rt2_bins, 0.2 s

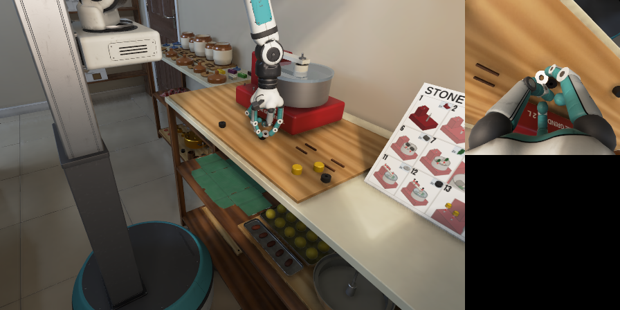R 441 -243 899, -2 -6 -100, 35 93 -7, 33, tips 0 19 121, 18 -4 150, 16 22 109, -16 22 108, -18 -4 150. Base. Camera -114 -933 1347, 45 72 -53, 85 -52 0

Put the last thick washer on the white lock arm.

0 127 123 128 147 121 125 202 128 128 128 128 128 128 128 128 128 128 128 128 128 128 128 128 128 128
